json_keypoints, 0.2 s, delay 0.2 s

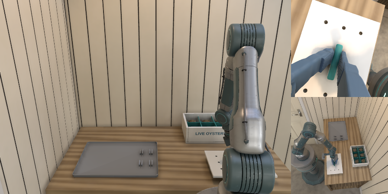R 440 5 68, 12 -34 -93, -94 -34 0, 15. Base. Camera -646 42 755, 87 35 -35, 37 -93 -2
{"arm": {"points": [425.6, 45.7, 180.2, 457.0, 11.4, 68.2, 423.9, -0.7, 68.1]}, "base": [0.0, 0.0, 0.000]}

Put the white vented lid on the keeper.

{"arm": {"points": [488.9, 75.9, 245.6, 517.3, 40.5, 133.6, 490.8, 30.9, 133.5]}}
